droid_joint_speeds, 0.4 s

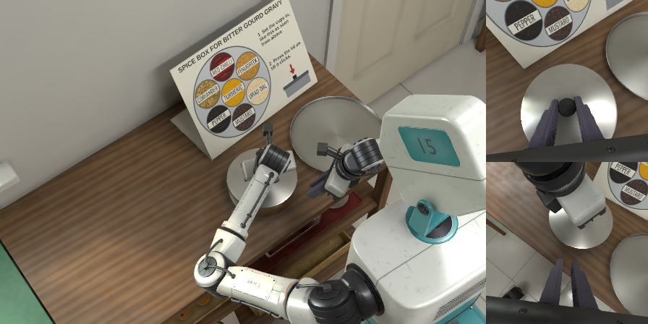R joints 59 18 -67 122 -133 100 53, 408 17 139, 37 25 -90, 56 -83 0, 16. L joints 58 27 -64 99 45 -84 -137, 554 80 80, 42 -13 -90, -30 -95 0, 31. Torso joints 333. Base. Camera -332 661 1785, 46 -27 -84, -54 -84 -2

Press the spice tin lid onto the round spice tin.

[0.00, 0.00, 0.00, 0.01, -0.01, 0.00, 0.00, 0.87, 0.01, 0.00, 0.01, 0.02, 0.01, -0.03, 0.01, 0.89, 0.002, 0.000, 0.000, 0.000]
